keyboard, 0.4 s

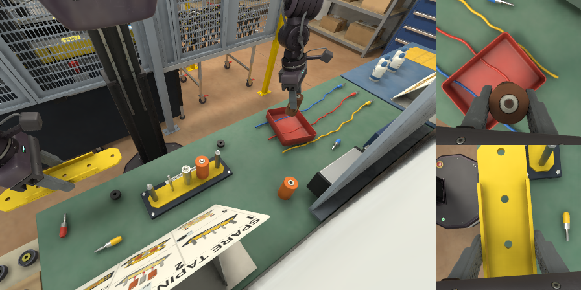R -340 413 237, 29 94 19, 55 0 -84, 56. L 275 433 546, 30 94 -17, -50 0 -87, 39. Base. Camera 581, 2 78 63, 100 -3 0

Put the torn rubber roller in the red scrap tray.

R> x16 L> d20 f6 w13 k1 q4 l1 x14
